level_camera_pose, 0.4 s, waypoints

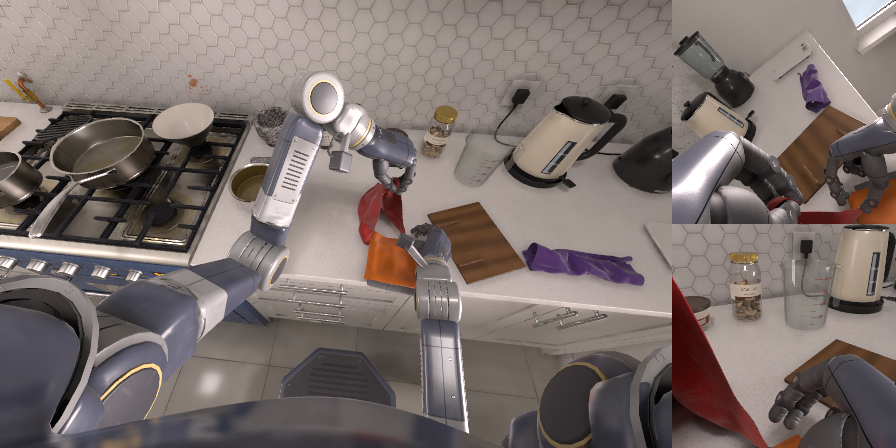R 192 564 318, -27 78 57, 77 -18 62, 21, tips 15 30 124, 24 64 125, 6 67 124, -10 40 65, -21 39 59. L 118 397 345, 17 99 1, -99 17 -1, 0, tips 18 -48 121, 24 -56 126, 6 -49 123, -10 -43 56, -22 -42 51. Base. Head 6 57. Camera 1050, 0 84 54, 100 0 0
R548641330473578557577482562021t500500500i500500500m500500500r500500500l500500500 L529599336517599501401517499000t500500500i500500500m500500500r500500500l500500500 B500500500 E500500

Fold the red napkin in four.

R547643333473578557577482561024t500497501i500502501m500499501r500500501 Lt499489495i498511495m500504498l501501501
